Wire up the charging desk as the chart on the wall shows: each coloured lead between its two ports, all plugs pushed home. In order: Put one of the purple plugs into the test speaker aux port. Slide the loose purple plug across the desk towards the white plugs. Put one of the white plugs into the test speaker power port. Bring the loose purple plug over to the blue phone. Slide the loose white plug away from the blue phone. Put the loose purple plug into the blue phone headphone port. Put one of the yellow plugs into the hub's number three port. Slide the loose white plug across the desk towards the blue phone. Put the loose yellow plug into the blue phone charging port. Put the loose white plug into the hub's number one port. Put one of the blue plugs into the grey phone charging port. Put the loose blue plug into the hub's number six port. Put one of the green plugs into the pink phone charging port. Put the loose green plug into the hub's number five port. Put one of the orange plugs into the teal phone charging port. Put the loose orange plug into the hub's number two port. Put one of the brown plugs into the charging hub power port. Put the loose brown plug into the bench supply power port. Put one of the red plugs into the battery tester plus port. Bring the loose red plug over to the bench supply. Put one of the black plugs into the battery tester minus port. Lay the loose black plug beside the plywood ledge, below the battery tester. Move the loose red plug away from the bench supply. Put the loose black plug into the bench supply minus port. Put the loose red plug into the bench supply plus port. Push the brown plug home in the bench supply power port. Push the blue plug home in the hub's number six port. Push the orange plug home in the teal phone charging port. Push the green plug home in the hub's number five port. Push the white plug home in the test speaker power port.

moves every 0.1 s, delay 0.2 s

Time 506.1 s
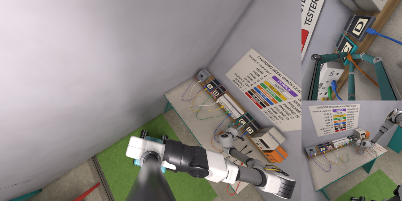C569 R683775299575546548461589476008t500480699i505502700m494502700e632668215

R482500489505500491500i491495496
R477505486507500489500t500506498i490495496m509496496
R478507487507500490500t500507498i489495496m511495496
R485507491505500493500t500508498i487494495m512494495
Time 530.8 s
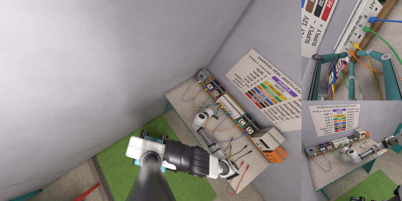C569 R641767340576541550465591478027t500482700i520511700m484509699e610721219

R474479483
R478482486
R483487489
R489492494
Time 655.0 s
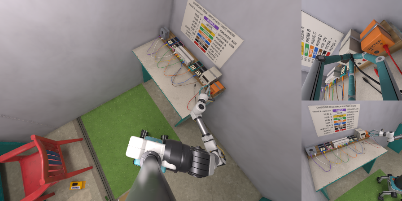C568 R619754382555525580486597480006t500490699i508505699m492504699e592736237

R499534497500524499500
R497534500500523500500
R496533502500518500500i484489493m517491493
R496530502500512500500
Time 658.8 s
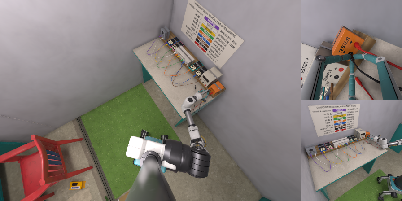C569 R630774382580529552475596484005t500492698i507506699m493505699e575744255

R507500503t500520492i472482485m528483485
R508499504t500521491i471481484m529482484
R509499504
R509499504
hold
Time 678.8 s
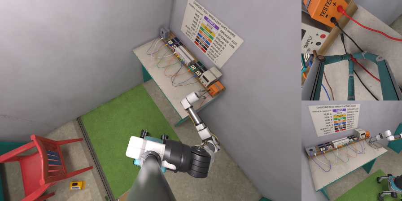C569 R603779376543578545446563444008t500491698i510504699m490504699e593734256

R501449499502490498500
R502446499503486498500
R508447503504483498500
R516450509504482498500e535470485
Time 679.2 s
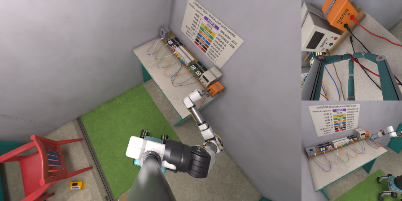C569 R603764376540576551452565441005t500491698i508504698m492504698e599729255

R525457516504481498500i499500500e534468488
R533463523504481498500t500498501i502501501m499501501
R539471526505482497500t500501500i499500500m501500500
R542479527505482497500t500501500
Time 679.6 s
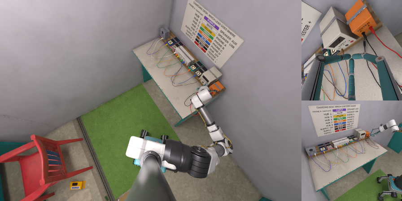C569 R610748381530573562467568435004t500490699i507504698m493504698e610719253

R543490526504484498500
R540500522504487499500t500499501i501501501m500500501
R529509514503492499500t500501500i499499500m501499500
R516515506501496500500m502499500
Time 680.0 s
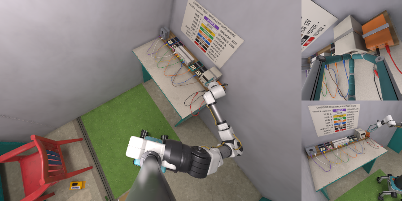C569 R623743391519569569481572433003t500491699i507504698m494504698e616710252

R506512503494499501500t500500501i501501501m498501501
R501507503487500503500t500499501
R500501504482500504500
R498499504480500505500t500498500i503501500m497502500
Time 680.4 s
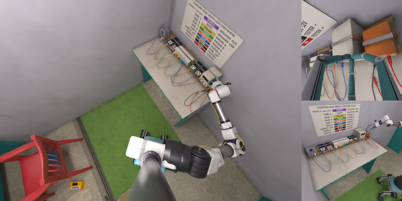C568 R627747393516573567482569430004t500491700i507504699m493504699e617708255

R498498502485500503500t500496500i504502500m496503500
hold
Rm498501500
hold
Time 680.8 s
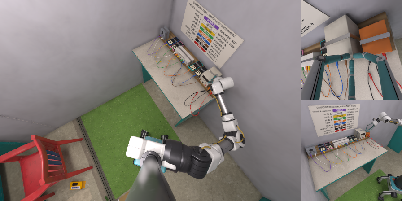C569 R627748393513584553480554419013t500487700i511506699m489507700e616704265

R498500498
R498501497501500500500
R498503496506500499500e502506482
R498505495512500497500
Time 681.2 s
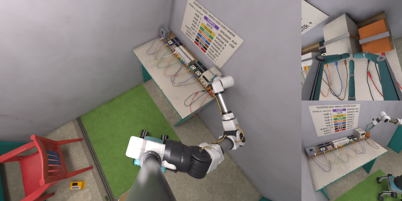C569 R627748393513584552480554418014t500487700i512507699m488507700e616704265

R498506495517499496500
R498505496519499495500
R498505497520499495500
R497505497520499495500
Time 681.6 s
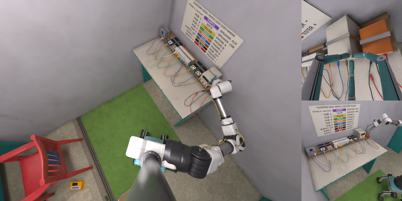C569 R627749393516574565482567428014t500487700i512507699m488507700e617708255

R497506497520499495500
R497506497519499496500
R498504498514499497500
hold
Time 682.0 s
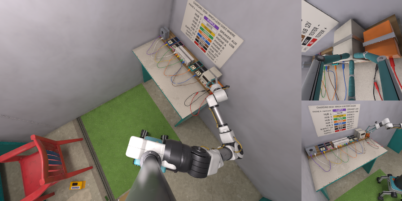C569 R627749393518557580487582444014t500487700i512507699m488507700e614715245

R498501499
hold
R498501499
hold
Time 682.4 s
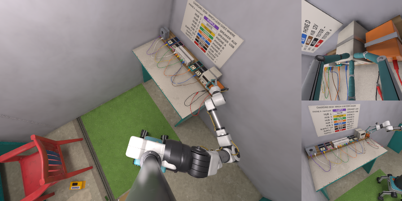C569 R627750393519552584488586450014t500487700i512507699m488507700e612718242

R497499494e502497492
R494498484e504496482
R489499477498504501500t500505500i496498500m504498500e500500480
R485502478496511503500
R482507486494517505500t500502499i498499499m502499499
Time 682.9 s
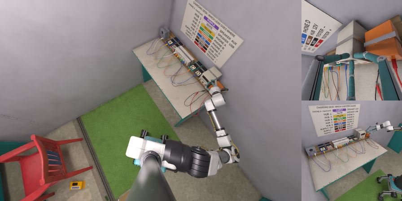C569 R626749390519552584488586450014t500487700i511507699m488507700e611718238

R481512494492520506500t500506497i493496497m507496497
R481514500491521506500t500501500i499499500m501499500
R481516503491522506500
R481517504491522506500
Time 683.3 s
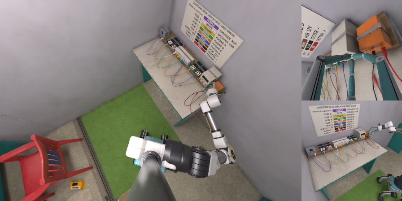C568 R622752385530559575474581447000t500494698i506503698m494503698e604726244

R481517504492522506500e468519540
R482518504492522506500
R483518505492522506500
R486519505491522506500
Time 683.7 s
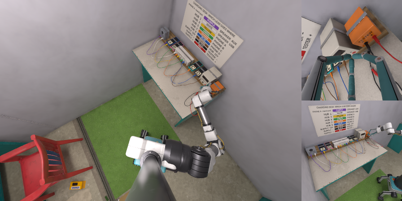C569 R617758385542568560455573449003t500492700i507504699m493504699e593733257

R489520505491522506500
R493521504491522506500
R496521504492522506500
R500528504493518505500
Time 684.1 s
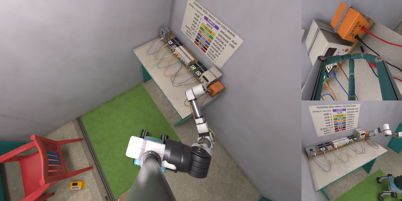C569 R614765386550576541438565455003t500492700i507504699m493504699e583735271

R503539503495512504500
R504545502497506502500
R504540500
R502529499
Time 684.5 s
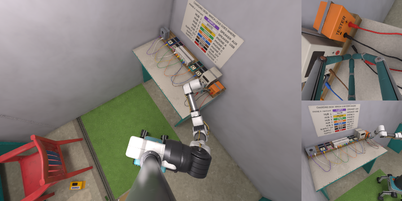C569 R615776386552582525427558464003t500492700i507504699m493504699e578734279

R500517499
R498509501
R495504504501499500500
R493503508
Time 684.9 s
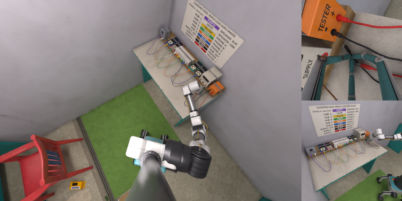C569 R616785386552582524426557464003t500492700i507503699m493503699e577735278

R490502512501498500500i500502501m499502501
R487502515500497499500i499503501
R484502517500496499500i499504501m498503502
R479502517500495499500
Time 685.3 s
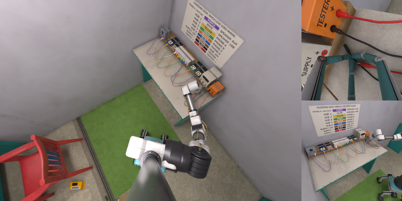C569 R614786389552582525427558464002t500492700i508502699m494502698e575734281

R474502514501495499500i499505501m497504502
R470502507501494499500i499505501
R467502500501494500500m496504502e491508492
R467503493500494500500i499506501m496504502e493510487
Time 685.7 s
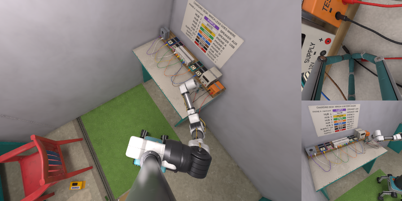C569 R608785394552581528429559461002t500492700i507502699m494502699e572734284

R470503489500495500500m497504501
R474503487500496499500
R477503487500496499500i501505501m498505501
R480503489
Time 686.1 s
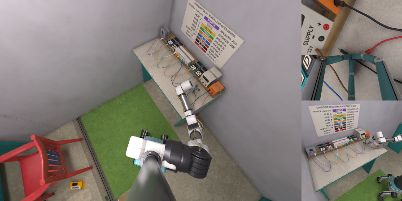C569 R598785393550580532432559457002t500492700i506503699m492503700e570737280

R484503490500497500500i502505501
R487498492501499499500t500495500i507508501m494508501
R490490494502501497500t500491500i513511501m489511501
R488479494504504494500i514511501m488511501
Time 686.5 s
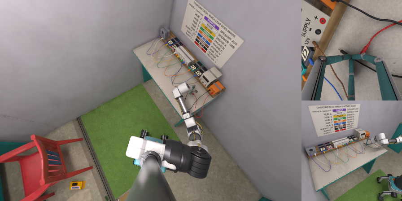C569 R592785390550580534434560455003t500492700i506504699m492503699e569739276

R481469491505506490500i510507500m491507500
R473464487507508488500i501498500m501498500
R467465483507508487500i496494500m504495499
R468470484507508488500m505494500
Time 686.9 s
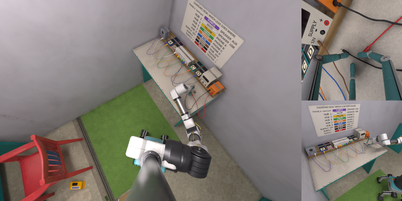C569 R588778387557574535437567460032t500483700i520515700m480515700e566741275

R472477486505506490500
R480485490504505493500m501499500
hold
hold
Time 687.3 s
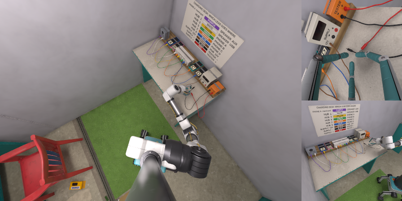C569 R580767382568564535444577470022t500483700i516509700m485509700e561742275

hold
hold
hold
R508506504500494500500
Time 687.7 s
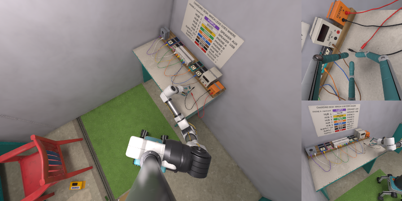C569 R578766381570562535445579473022t500483700i516509700m485509700e560742275

R518512509500488500500
R530518515500482500500
R536522519500479499500
R540527523500483500500
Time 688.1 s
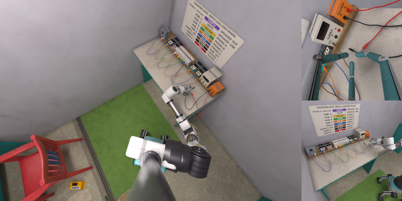C569 R583769384567562542448579467022t500483700i515509700m485509700e567742272

R539532524500489500500
R531534521
R520532515
R509524508
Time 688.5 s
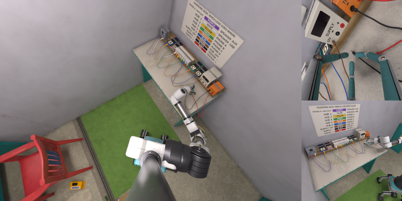C569 R595779393560562551454579459022t500483700i515509700m485509700e576739270

R503515503t500503500i497498500m503498500
R500508500t500505500i495497500m505497500
R499505499t500505500i495498500m505498500
R499505499t500502499i497500499m502500499
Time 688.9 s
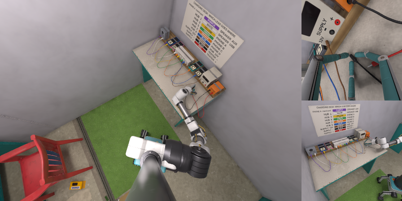C569 R598785395559562552454579459015t500486700i513506700m487506700e576739271

Rt500503499i495499499m505499499
Rt500503499i495499499m505499499
hold
hold
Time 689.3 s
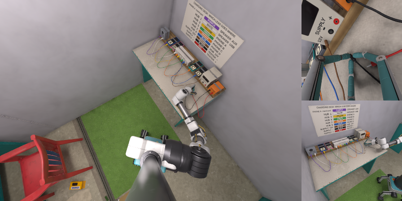C569 R598786396559562552454579459008t500490699i510503699m490503699e576739271

hold
R500500499
R500498499
R501493499
R502487498
R504479498500503500500
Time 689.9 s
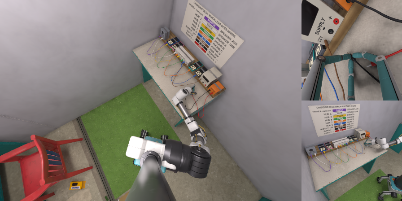C569 R598785395559562552454579459007t500491698i510504700m490504699e576739270

R506474498500507500500
R508476500500508500500
R505484501500506499500
hold
